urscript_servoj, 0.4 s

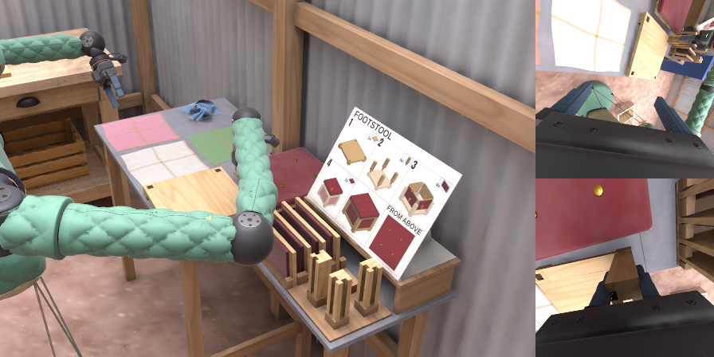R joints 84 33 -83 100 85 -94 69, 781 -62 121, 0 0 -100, -5 -100 0, 39. L joints 83 94 -74 124 -54 70 -152, 550 437 251, 13 -64 -76, -1 -77 64, 110. Torso joints 593. Base. Camera 69 -1431 1103, 42 74 -53, 87 -49 1
servoj([1.4676, 0.5807, -1.4476, 1.7523, 1.4901, -1.6415, 1.2088]) # right
rq_move(163) # right
servoj([1.4464, 1.6458, -1.2974, 2.1680, -0.9412, 1.2155, -2.6443]) # left
rq_move(0) # left
set_torso([0.593])
set_base([0.000, 0.000, 0.0000])

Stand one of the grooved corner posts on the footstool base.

servoj([1.4627, 0.5789, -1.4484, 1.7473, 1.4924, -1.6416, 1.2053]) # right
rq_move(187) # right
set_base([0.000, 0.000, -0.0001])
